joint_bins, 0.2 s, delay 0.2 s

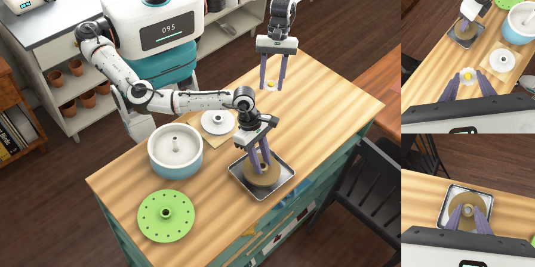R joints 85 -5 -74 51 60 -80 39, 649 65 56, 40 11 -91, 26 -96 0, 36. L joints 102 68 -79 121 97 -83 19, 446 229 156, 34 -25 -91, -59 -81 0, 50. Torso joints 316. Base. Camera 1092 -429 1078, -51 30 -80, 50 86 0

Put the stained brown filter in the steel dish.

126 128 127 128 126 130 129 140 128 128 128 128 128 128 128 80 128 128 128 128
